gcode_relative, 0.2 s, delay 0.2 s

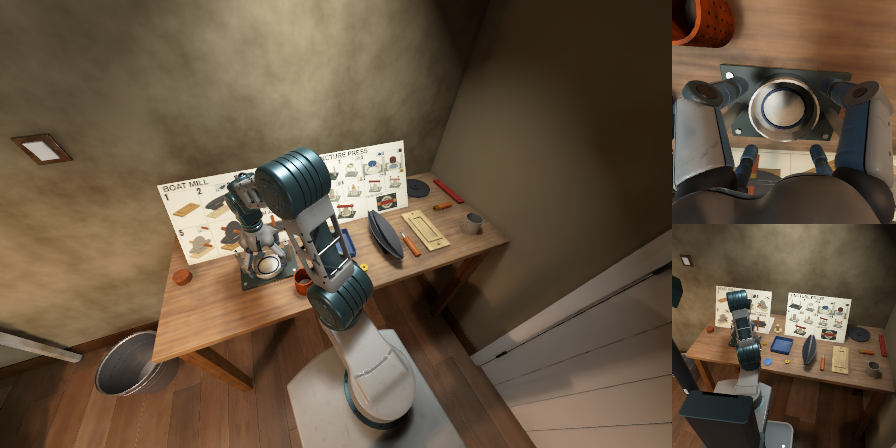R 539 156 69, 0 -1 -100, 73 68 0, 124, tips 0 -72 157, 71 0 158, 0 71 158, -71 0 158. Base. Camera 13 129 714, 63 -30 -72, -42 -91 0

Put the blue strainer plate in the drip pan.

G91 G1 X0.2 Y-0.7 Z13.3 A0.5 B-2.5 C-0.5 S118.2
M100 (thumb) 0.0 5.6 0.1
M100 (index) -5.1 0.0 0.1
M100 (middle) 0.0 -5.1 0.1
M100 (ring) 4.0 0.0 0.0
